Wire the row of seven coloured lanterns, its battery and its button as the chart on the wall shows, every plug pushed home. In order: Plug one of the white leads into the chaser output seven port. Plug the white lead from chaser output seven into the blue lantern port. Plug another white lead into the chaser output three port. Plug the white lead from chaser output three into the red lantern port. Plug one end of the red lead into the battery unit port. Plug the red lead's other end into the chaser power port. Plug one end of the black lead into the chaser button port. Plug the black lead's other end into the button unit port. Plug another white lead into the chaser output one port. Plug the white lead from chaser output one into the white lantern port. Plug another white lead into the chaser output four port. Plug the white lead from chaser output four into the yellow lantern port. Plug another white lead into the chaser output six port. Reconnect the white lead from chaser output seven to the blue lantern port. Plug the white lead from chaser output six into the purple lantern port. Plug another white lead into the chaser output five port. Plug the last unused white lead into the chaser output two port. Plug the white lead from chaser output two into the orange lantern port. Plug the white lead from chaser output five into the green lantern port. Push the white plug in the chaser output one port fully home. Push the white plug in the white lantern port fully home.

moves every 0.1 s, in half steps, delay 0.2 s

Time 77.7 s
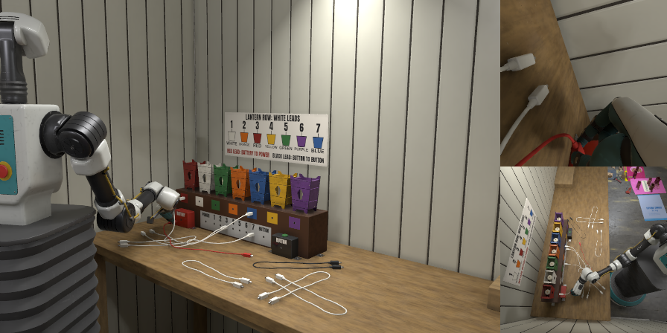C509 R418630702531575558427479565000t515536624i516557626m506545562r490543556l478542551e398594585

Ri502487496
hold
hold
hold
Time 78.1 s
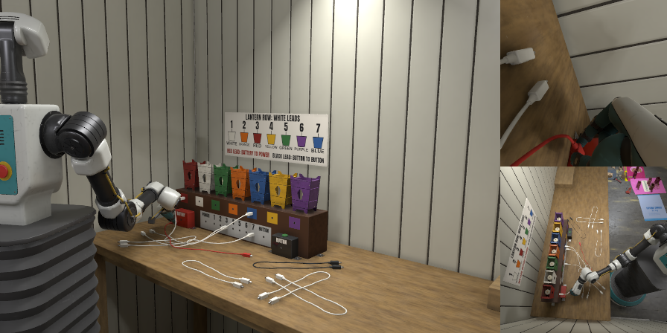C509 R419630702531575559427479565001t515535624i516557626m506545562r490543556l478542551e398594585

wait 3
R501494502t501513496
R504490507499500502500
R505490510
R506494508
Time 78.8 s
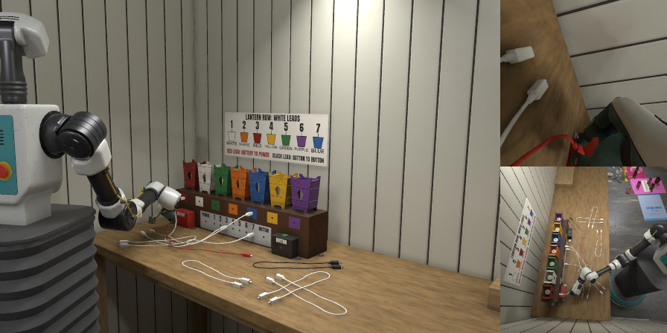C509 R419630703531575558427479565001t515535624i516557626m506545562r490543556l478542551e399593586

R505496506
R505496506
R503496505
R503496505
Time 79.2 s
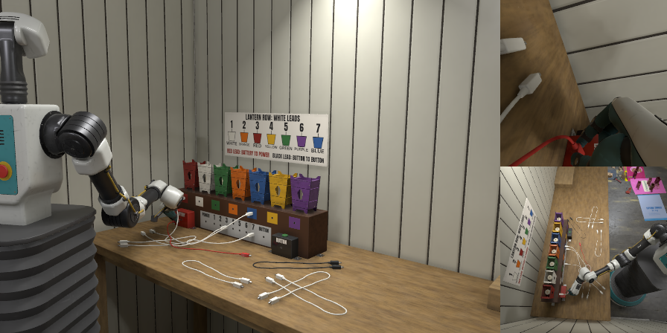C509 R421630705530575558427479565001t515535624i516557626m506545562r490543556l478542551e400591588

R505496506
R507496504t502515495i503484494
R505496504t501518494i503481493
Rt502520493i504479491
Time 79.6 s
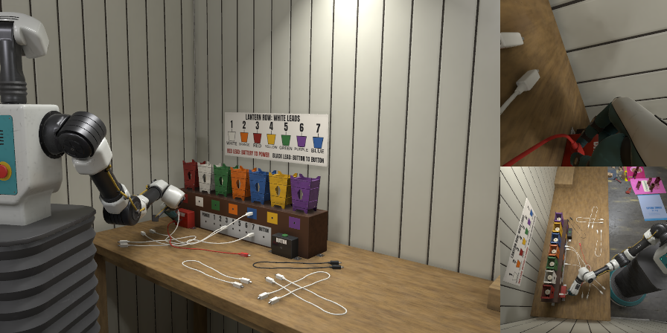C509 R422630706530576558427479565001t515535624i516557626m506545562r490543556l478542551e401590589

Rt502523491i505477490
Rt502525490i505475488
Rt502526489i505474487
R507496504
R511496505
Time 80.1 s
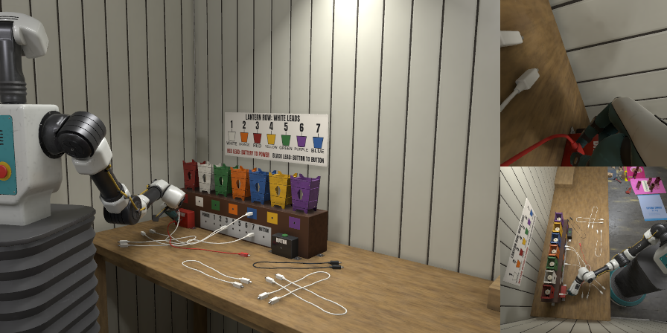C509 R422630706530576558427479565000t516536624i516556626m506545562r490543556l478542551e401590589

R510496507501500498500
R512496510
R514494510
R516494511
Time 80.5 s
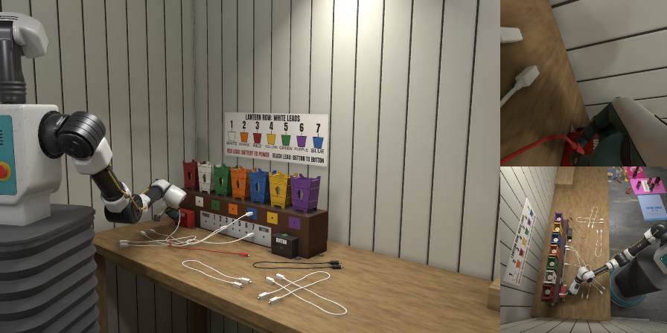C509 R423630706530576558427479565000t516536624i517556626m506545562r490543556l478542551e402589590

hold
hold
hold
hold
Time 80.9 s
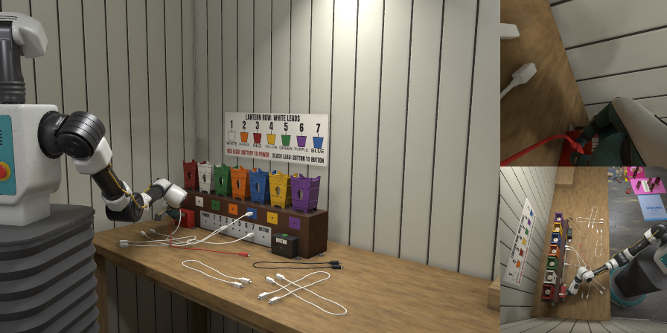C509 R423629707530576558427479565000t516536624i517556626m506545562r490543556l478542551e403588591

R504496501501500498500
R499496498500500500500t501520492i503479491m500500502r500500501l501499501
R499498498t500507497i500494497m500498504r500499502l501498503
R499496498t500495500i500506500m500498509r500498505l501497506
R501494498t500492501i499508500m500499507r500498509l500499505
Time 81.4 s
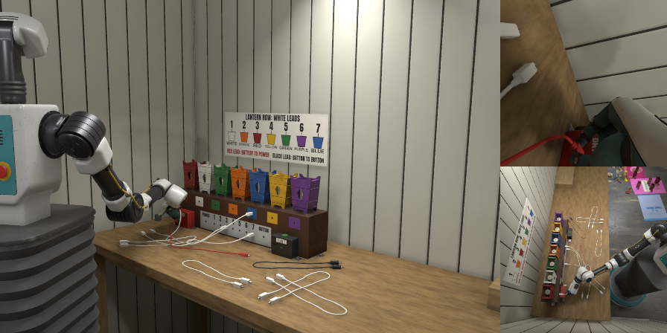C509 R423630707529576558427478565000t515536624i516557626m506545563r490543557l478541552e402589590

R499490496t500492501i499508500r500499508l500500503
R490480485i499505500m500500502r500500507l500500502
R480468469t500499500i500501500m500500502r500500504
R484452456500502500500m500500502l500500502
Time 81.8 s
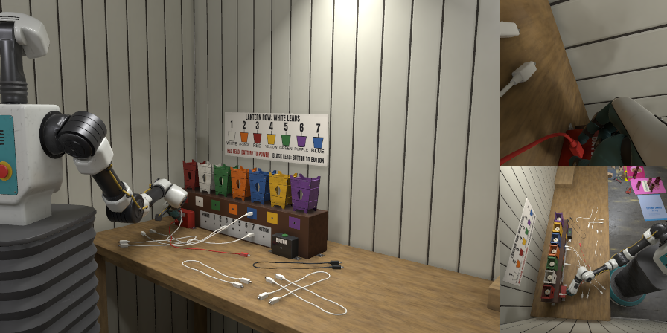C509 R423629706530576558427479565011t515528625i515565625m507543571r490540566l478539557e402590589

R497442447499506502500m500500502r500500499
R512436437499512502500r500500498
R525436428499516502500r500500498
R531440422497522503500l501500500
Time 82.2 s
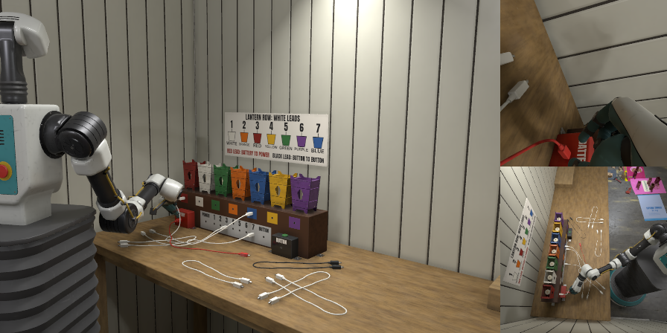C509 R422618696531576557429478567011t515528625i515566626m507543574r490540568l478539559e399598579

R534444418496528505500r500500499
R535452414496532505500
R538458413495532503500
R540464412496534501500
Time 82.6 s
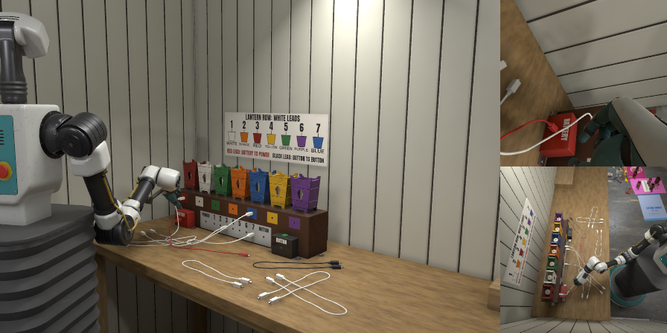C509 R429606679538578550443477579011t515528625i515566626m507543574r490540566l479539559e399603568

R543470410498534501500
R545476409498532501500
R549478410496532501500
R554482414494532500500
